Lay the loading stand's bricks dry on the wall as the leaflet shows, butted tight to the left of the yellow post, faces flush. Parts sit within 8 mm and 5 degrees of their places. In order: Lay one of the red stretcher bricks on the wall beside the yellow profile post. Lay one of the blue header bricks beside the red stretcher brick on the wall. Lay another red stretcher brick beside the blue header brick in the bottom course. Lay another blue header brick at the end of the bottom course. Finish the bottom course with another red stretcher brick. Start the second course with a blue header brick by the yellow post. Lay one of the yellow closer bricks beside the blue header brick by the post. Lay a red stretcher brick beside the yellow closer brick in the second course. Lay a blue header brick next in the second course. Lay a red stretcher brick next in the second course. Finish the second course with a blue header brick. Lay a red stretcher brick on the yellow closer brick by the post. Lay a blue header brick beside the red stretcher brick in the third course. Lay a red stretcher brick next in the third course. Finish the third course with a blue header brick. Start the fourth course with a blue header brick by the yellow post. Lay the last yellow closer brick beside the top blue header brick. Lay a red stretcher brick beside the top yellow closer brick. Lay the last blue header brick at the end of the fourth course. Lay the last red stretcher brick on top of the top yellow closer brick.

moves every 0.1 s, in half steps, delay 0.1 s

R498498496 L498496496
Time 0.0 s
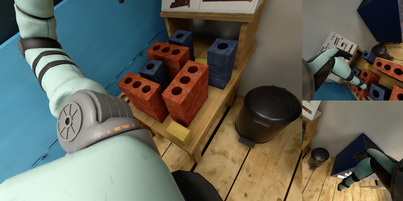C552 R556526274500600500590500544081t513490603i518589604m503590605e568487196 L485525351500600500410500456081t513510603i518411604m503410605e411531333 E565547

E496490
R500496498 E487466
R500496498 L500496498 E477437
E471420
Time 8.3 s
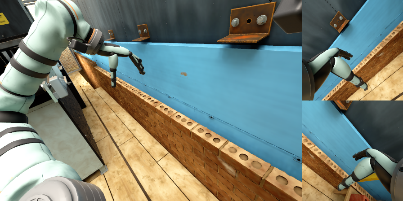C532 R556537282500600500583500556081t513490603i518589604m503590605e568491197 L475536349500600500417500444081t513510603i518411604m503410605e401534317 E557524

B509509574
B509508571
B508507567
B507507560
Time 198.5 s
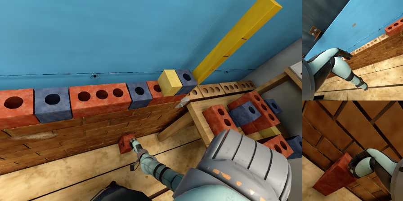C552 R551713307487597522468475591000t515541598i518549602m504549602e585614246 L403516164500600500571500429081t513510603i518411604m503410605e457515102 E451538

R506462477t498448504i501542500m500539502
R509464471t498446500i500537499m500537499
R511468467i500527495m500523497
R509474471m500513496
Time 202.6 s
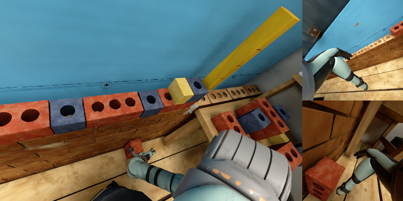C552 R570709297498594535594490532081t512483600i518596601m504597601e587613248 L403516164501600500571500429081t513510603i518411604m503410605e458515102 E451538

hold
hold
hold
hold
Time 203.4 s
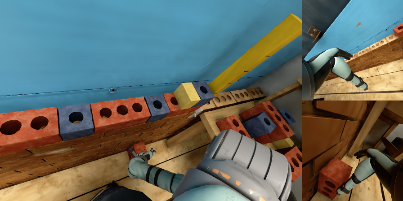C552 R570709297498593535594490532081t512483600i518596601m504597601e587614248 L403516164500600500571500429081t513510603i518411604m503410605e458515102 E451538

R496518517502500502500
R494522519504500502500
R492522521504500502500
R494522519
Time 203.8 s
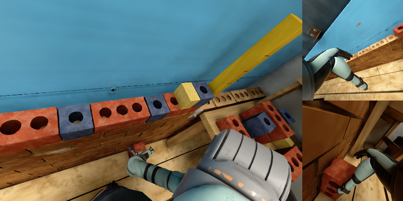C552 R568712300497593537594490532081t512484600i518595601m504596602e583615252 L403516164500600500571500429081t513510603i518411604m503410605e457515102 E451538

R497524512
R499528506
R500530502
R500530502
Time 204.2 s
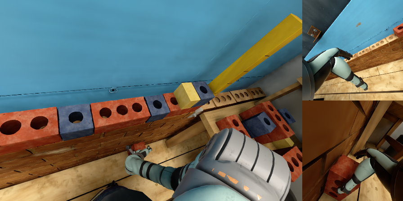C552 R567718303497592538594490532081t512484600i518595601m504596602e576618256 L403516164500600500571500429081t513510603i518411604m503410605e458515102 E451538

R498526502
R498520502
R500514500500502500500
R502506500
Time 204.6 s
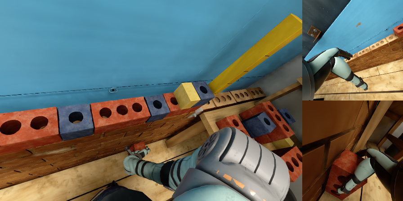C552 R567725303497592538594490532081t512484600i518595601m504596602e567620261 L403516164500600500571500429081t513510603i518411604m503410605e458515102 E451538

R500502500
hold
R500498500
Rt500501501m500497502
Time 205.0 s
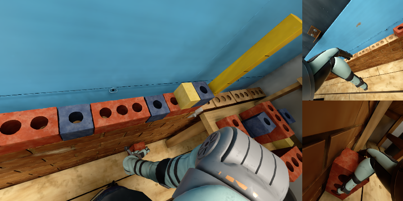C552 R567726303497592538595490531081t512484600i518596600m504596602e564620262 L403516164500600500571500429081t513510603i518411604m503410605e458515102 E451538

Rt500504502m500494503
Rm500494503
Rt501505503m500494502
Rm500495501
Rt500503502m500495500
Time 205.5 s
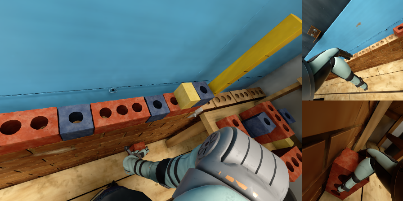C552 R567726303497592538595490531081t512487602i518596600m504590605e564620262 L403516164500600500571500429081t513510603i518411604m503410605e458515102 E451538

Rt500505502m500496500
Rm500502500
Rt500506501
Rt500506500
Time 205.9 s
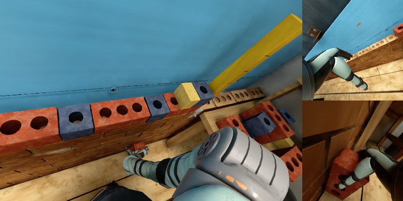C552 R567726303497592538595490531081t513492604i518596600m504586605e564620262 L403516164500600500571500429081t513510603i518411604m503410605e458515102 E451538

Rt500505500
Rt500505500
Rt499505500
Rt499505500
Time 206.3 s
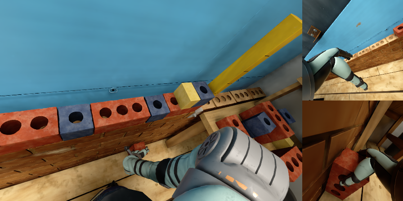C552 R567726303497592538595490531081t513499604i518596600m504589605e564620262 L403516164500600500571500429081t513510603i518411604m503410605e458515102 E451538

Rt500505500
Rt500505500
Rt500508500
Rt500511500
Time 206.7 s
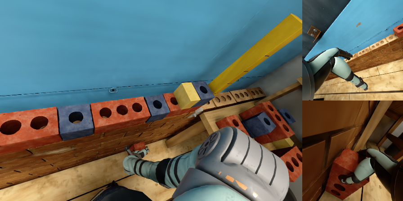C552 R567726303497592538595490531075t513505605i518596600m504589605e564620262 L403516164500600500571500429081t513510603i518411604m503410605e458515102 E451538

Rt500515499i499495502m500497500
Rt502528495i499485505m500491501
Rt503540488i499475506m500485501
Rt504542485i499473505m500486500
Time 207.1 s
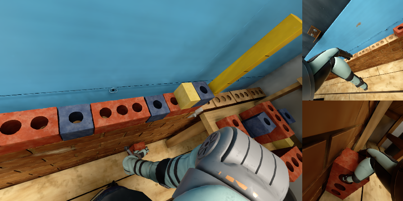C552 R567726303497592538595490531067t513511604i518595601m504586605e564620262 L403516164500600500571500429081t513510603i518411604m503410605e458515102 E451538

Rt504539486m500490500
Rm500493501
R502500500t504535488
hold
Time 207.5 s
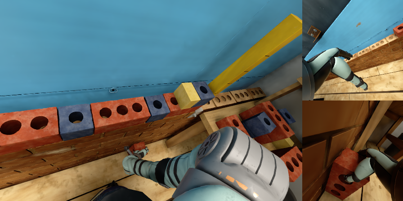C552 R567726303498592538595489531055t513516603i518588602m504579605e563620262 L403516164500600500571500429081t513510603i518411604m503410605e458515102 E451538

hold
R502502500
Rt503537487i499481504
hold
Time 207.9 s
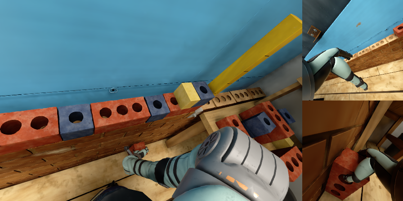C552 R567726304498592538594489531058t513514603i518588602m504580605e563620263 L403516164500600500571500430081t513510603i518411604m503410605e458515102 E451538

R502502500
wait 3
R502498500
R502494500i499481504
R502488500
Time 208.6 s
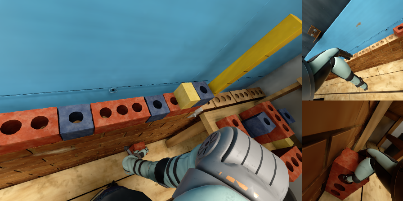C552 R567726303498592538594489531059t513513603i518589602m504580605e563620262 L403516164500600500571500429081t513510603i518411604m503410605e458515102 E451538

R502482498
R503474494
R503466492t506539486i499479504
R505464489
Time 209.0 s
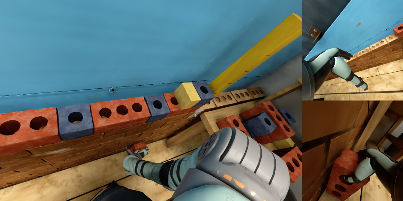C552 R567723302497592538595490531059t510514603i518590602m504580606e571619257 L403515164500600500571500429081t513510603i518411604m503410605e458515101 E451538

R504452483
R503458486
R503476490
R501486494
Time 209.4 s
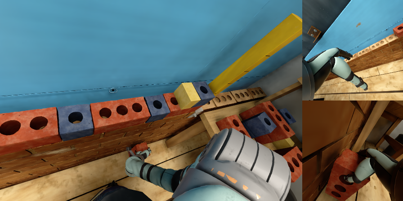C552 R568717300497592538595491531059t510514603i517590602m503580606e577617253 L403515164500600500571500429081t513510603i518411604m503410605e457515101 E451538

R500488498
hold
hold
B499500500
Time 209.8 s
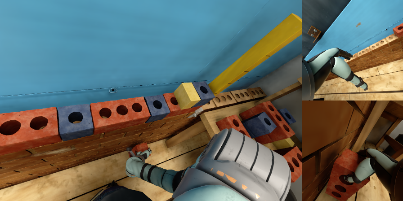C552 R568717299497592538595490531059t510514603i517590602m503580606e578617252 L403515164500600500571500429081t513510603i518411604m503410605e457515101 E451538

B492503500
B480508499
B467513499
R501486494 B456517499
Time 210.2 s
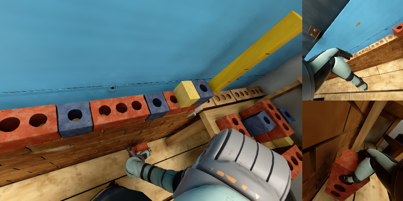C553 R569717298497593538595491531059t511514603i517590602m504580606e579617250 L404515164500600500571499429081t513510603i518411604m503410605e458514100 E451538

R502490496 B450520499
R500490498 B449520499
R500488498500500500500 B453518499
R500490498 B461515499
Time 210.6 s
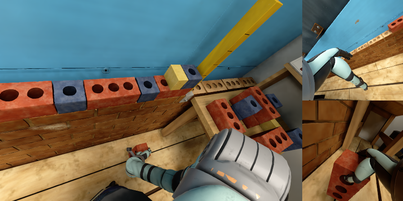C552 R568717300497592539595491531059t510514603i517590602m503580606e577617253 L404515164500600500571500429081t513510603i518411604m503410605e458515102 E451538

B473510499
B487505499
hold
hold
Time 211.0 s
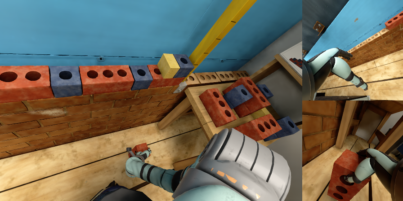C552 R567717301496592539595491531059t510514603i517590602m503580606e577618254 L403516164500600501571500430081t513510603i518411604m503410605e457515103 E451538

hold
hold
hold
hold
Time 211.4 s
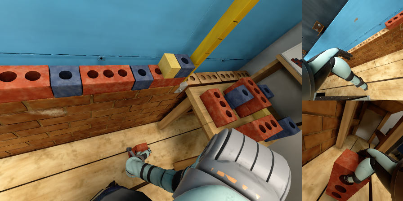C552 R568717299496592539595491531059t510514603i517590602m503580606e577617253 L403515164500600500571500429081t513510603i518411604m503410605e457515101 E451538

hold
hold
hold
R500482500
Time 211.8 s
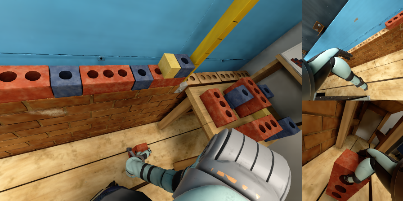C552 R568717299496592539595491531059t510514603i517590602m503580606e577617253 L403516164500600500571500429081t513510603i518411604m503410605e457515101 E451538

R498476504e513500505
R497470508e517498506
R495462513e520498500
R494452519e525496493
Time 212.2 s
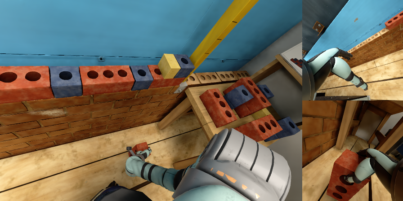C552 R567715301497592539595491531059t510514603i517590602m503580606e580616254 L403516164500600500571500429081t513510603i518411604m503410605e457515101 E451538

R492442525e527494493
R491434531500498500500e528492495
R489418533
R488414537
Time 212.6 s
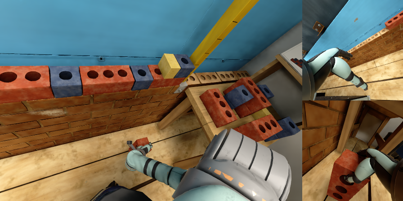C552 R565705306497592538595491531059t510514603i517590602m503580606e585614253 L403516164500600500571500429081t513510603i518411604m503410605e457515101 E451538

R488420539
R487428535
R489432533
R491442527
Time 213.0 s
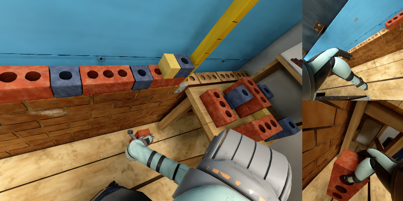C552 R561690314496593538594491532059t510514603i517590602m503580606e591612253 L403516164500600500571500429081t513510603i518411604m503410605e457515101 E451538

R492452521
R495464513500498498500
R499474506
R500482502
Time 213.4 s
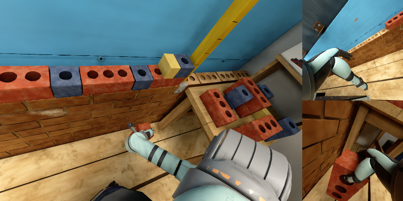C552 R559682319496593538594491532059t510514603i517590602m503580606e592611255 L403516164500600500571500429081t513510603i518411604m503410605e457515101 E451538

hold
hold
hold
R498482498502500500500 L501492494
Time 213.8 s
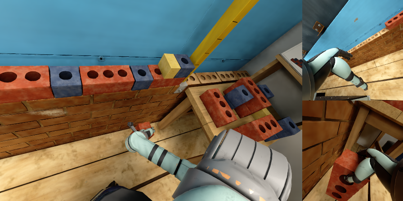C552 R559681320497592538594490532059t510514603i517590602m503580606e592611255 L403516164500600500571500429081t513510603i518411604m503410605e457515101 E451538

R498468500502500502500e497486490 L503480492502500502500e496486496
R498452502e488470483 L505464491e491470489
R498444500e482458484 L505452489e487454487
R500438496500500500500e484456481 L503446492e483448492
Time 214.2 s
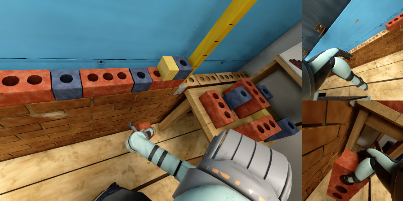C552 R556682323495592539594491533059t510514603i517590602m503580606e589613256 L403516164499600501571501430081t513510603i518411604m503410605e457517101 E451538

R500436496e488456481 L502446496e483450493
R500444498e489458485 L498454498e485454493
R500450498e489458489 L498460498e489458491
R500450496e489458489 L500462498e491460491
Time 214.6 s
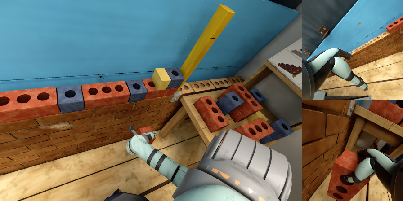C550 R548686330494592539593491535059t510514603i517590602m503580606e580619260 L398520168499600501573501431081t513510603i518411604m503410605e450521105 E451538

R502448494e489458487 L500462498e489458493
R504450494e489458487 L500462498e489458493
R504450496e487458487 L500462498e490458495
R502454494498500498500e485458487 L498466498e492458495
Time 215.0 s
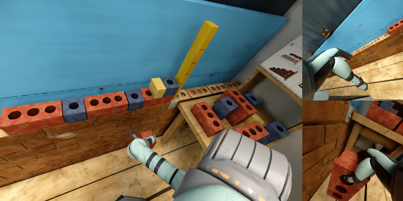C549 R541691336494592539593491536059t510514603i517590602m503580606e571622264 L393525173499600501573501432081t513510603i518411604m503410605e445524108 E451538

R502464494e481458489 L496476500500500500500e494460492
R502480494e480476493 L498490500e494476496
Re488494495 L500498500500500500500
R502488496
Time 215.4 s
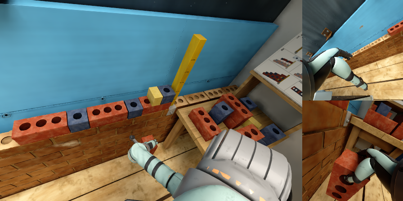C547 R536697341494592538593491537059t510514603i517590602m503580606e562626267 L388531177500600500574500433081t513510603i518411604m503410605e440528110 E451538

L500496496
hold
hold
R500476498
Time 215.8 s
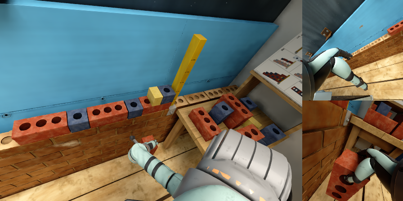C547 R537697340494592538593491537059t510514603i517590602m503580606e563625266 L388531177500600500574500433081t513510603i518411604m503410605e440527110 E451538

R498468502e508500506
R496464504e513498511
R498464504e513498511
R498454506e519496515 L502496496
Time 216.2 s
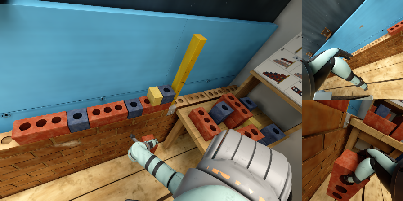C547 R536694341494592538593491537059t510514603i517590602m503580606e564625267 L388531177500600500574500433081t513510603i518411604m503410605e440527110 E451538

R496438508e525494523
R495426510e521494519
R495420514e513498513
R495408514
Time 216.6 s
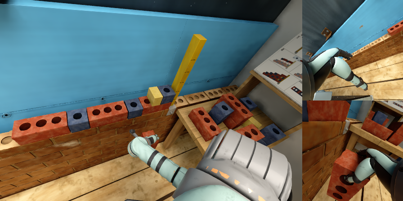C547 R535684343494592538593491537059t510514603i517590602m503581606e569624271 L388531177500600500574500433081t513510603i518411604m503410605e440527110 E451538

R495402516500500498500
R493404516
R493406514500502500500
R493408514500506500500
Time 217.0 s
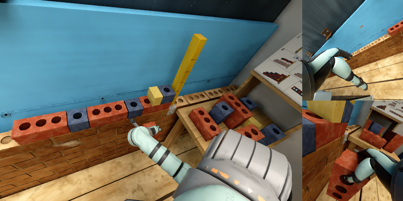C547 R534666347494592538593490537059t510514603i517590602m503581606e570623272 L388531177500600500574500433081t513510603i518411604m503410605e440527110 E451538

R495408514500508498500
R495406512500510498500
R493406510500514498500
R493406510500516498500
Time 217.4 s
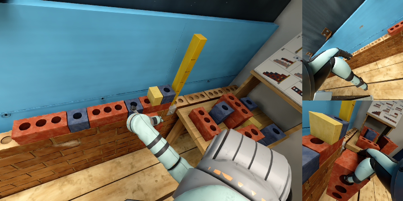C547 R532648350496592538594491532059t510514603i517590602m503581606e564625275 L388531177500600500574500433081t513510603i518411604m503410605e440527110 E451538

R494406508502516498500
R496406506500514498500
R494406504500514498500e405494517
R494406502500512498500e421488530
